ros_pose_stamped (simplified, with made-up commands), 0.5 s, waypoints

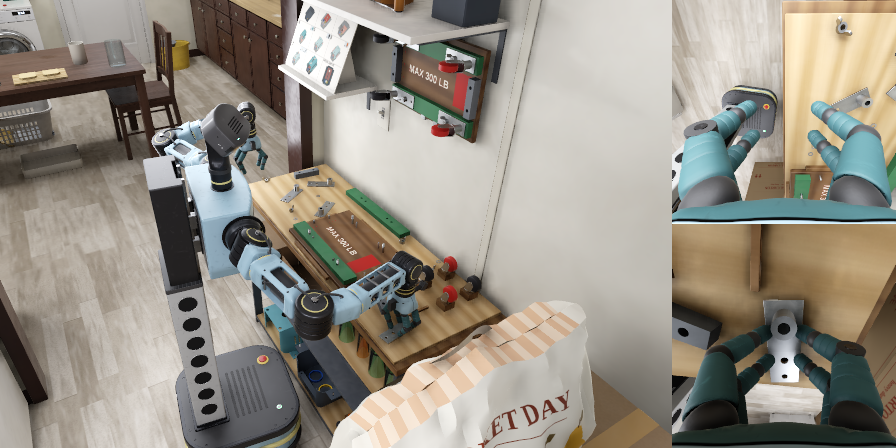R 448 -409 32, 0 0 -100, 30 -95 0, 21, tips 19 -19 131, 19 19 131, -19 19 131, -19 -19 131. L 232 449 161, 0 0 -100, 99 14 0, 56, tips 19 36 131, 19 -36 131, -19 -36 131, -19 36 131. Base. Camera -127 -1345 1129, 31 77 -57, 93 -37 1
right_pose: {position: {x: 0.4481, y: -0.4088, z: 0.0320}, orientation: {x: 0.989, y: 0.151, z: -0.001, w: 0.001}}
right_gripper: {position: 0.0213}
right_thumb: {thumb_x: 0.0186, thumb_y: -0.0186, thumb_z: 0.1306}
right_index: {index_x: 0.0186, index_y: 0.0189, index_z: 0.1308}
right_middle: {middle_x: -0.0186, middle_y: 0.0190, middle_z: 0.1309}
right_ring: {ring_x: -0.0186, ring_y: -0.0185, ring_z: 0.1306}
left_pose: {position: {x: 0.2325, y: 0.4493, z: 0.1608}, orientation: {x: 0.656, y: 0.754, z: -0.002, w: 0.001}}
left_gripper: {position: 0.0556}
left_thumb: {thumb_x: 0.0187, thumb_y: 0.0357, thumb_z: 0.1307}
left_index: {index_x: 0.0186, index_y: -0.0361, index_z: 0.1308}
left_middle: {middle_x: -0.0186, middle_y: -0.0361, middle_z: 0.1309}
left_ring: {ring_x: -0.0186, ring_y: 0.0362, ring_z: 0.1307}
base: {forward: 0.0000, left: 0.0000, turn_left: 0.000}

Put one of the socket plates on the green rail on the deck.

right_pose: {position: {x: 0.4279, y: -0.3261, z: 0.0702}, orientation: {x: 0.995, y: -0.098, z: -0.001, w: 0.001}}
right_gripper: {position: 0.0066}
right_thumb: {thumb_x: 0.0186, thumb_y: -0.0056, thumb_z: 0.1256}
right_index: {index_x: 0.0186, index_y: -0.0022, index_z: 0.1221}
right_middle: {middle_x: -0.0186, middle_y: -0.0021, middle_z: 0.1223}
right_ring: {ring_x: -0.0186, ring_y: 0.0015, ring_z: 0.1218}
left_pose: {position: {x: 0.2323, y: 0.4494, z: 0.1610}, orientation: {x: 0.656, y: 0.754, z: -0.002, w: 0.001}}
left_gripper: {position: 0.0559}
left_thumb: {thumb_x: 0.0187, thumb_y: 0.0353, thumb_z: 0.1298}
left_index: {index_x: 0.0186, index_y: -0.0367, index_z: 0.1308}
left_middle: {middle_x: -0.0186, middle_y: -0.0365, middle_z: 0.1309}
left_ring: {ring_x: -0.0186, ring_y: 0.0357, ring_z: 0.1307}
